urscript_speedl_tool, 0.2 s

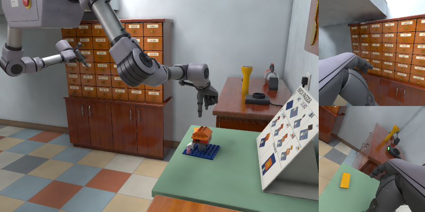R 203 358 1121, 4 100 2, 51 -4 86, 62, tips 15 -7 124, 25 97 126, 5 43 74, -11 40 66, -27 38 59. L -491 203 1710, 46 75 48, 40 30 -86, 96, tips 15 12 123, 26 -105 124, 5 -106 125, -16 -106 122, -40 -102 103. Base. Camera 496, 0 29 96, 100 1 0

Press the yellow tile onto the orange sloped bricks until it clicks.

speedl(in_tool([0.032, 0.006, 0.041, -0.23, -0.07, 0.67]), a=5) # right
rq_move(126) # right
set_thumb([0.000, 0.037, -0.001]) # right
set_index([-0.004, -0.036, -0.015]) # right
set_middle([0.000, 0.000, 0.000]) # right
set_ring([0.000, 0.000, 0.000]) # right
set_little([0.000, 0.000, 0.000]) # right
speedl(in_tool([0.000, 0.000, 0.000, 0.00, 0.00, 0.00]), a=5) # left
rq_move(0) # left
set_thumb([0.000, 0.000, 0.000]) # left
set_index([0.000, 0.000, 0.000]) # left
set_middle([0.000, 0.000, 0.000]) # left
set_ring([0.000, 0.000, 0.000]) # left
set_little([0.000, 0.000, 0.000]) # left
set_base([0.000, 0.000, 0.00])
